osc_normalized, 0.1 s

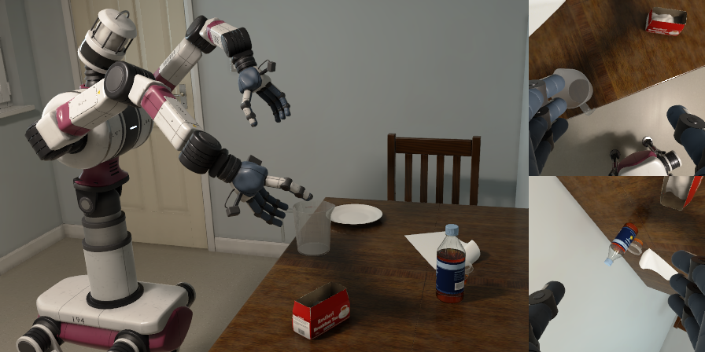R 809 -344 1067, 73 35 -59, -68 46 -57, 99, tips 0 -59 146, 23 58 147, 0 58 147, -23 58 147. L 638 2 1194, 42 -20 -88, -42 -91 0, 95, tips 0 57 145, 23 -55 147, 0 -55 147, -23 -55 147. Camera 1182 -1462 1488, -35 89 -29, 94 34 -6

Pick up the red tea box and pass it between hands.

[0.051, 0.007, 0.002, 0.018, -0.089, -0.044, -0.58, 0.000, 0.000, 0.000, 0.000, 0.000, 0.000, 0.000, 0.000, 0.000, 0.000, 0.000, 0.000, 0.001, -0.003, 0.001, 0.000, 0.000, 0.000, -0.51, 0.000, 0.000, 0.000, 0.000, 0.000, 0.000, 0.000, 0.000, 0.000, 0.000, 0.000, 0.000]
